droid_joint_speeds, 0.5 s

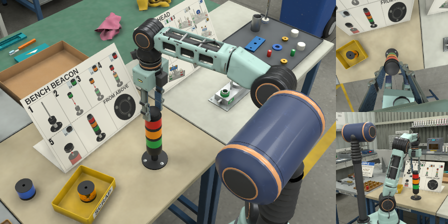R joints 35 15 65 84 -14 90 -172, 447 128 255, 0 0 -100, 36 -93 1, 47. Torso joints 236. Base. Camera -315 522 1100, 61 -36 -71, -51 -86 0

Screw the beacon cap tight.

[-0.04, -0.03, -0.08, 0.00, 0.05, -0.01, 0.35, 0.74, 0.000, 0.000, 0.000, 0.000]
